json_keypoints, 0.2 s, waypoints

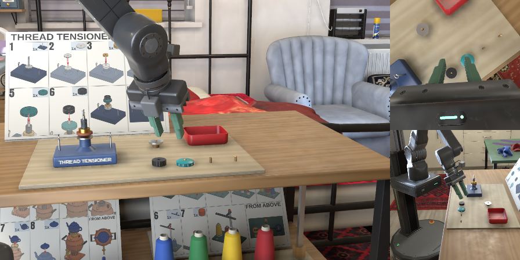R 580 -153 81, 49 2 -87, 5 -100 0, 37. Camera -282 -607 328, 88 40 -24, 42 -91 0
{"arm": {"points": [520.4, -156.1, 184.8, 578.5, -124.8, 80.6, 581.1, -181.9, 80.6]}}

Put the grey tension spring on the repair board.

{"arm": {"points": [509.0, -120.6, 209.1, 565.4, -91.6, 104.8, 570.5, -136.0, 104.8]}}
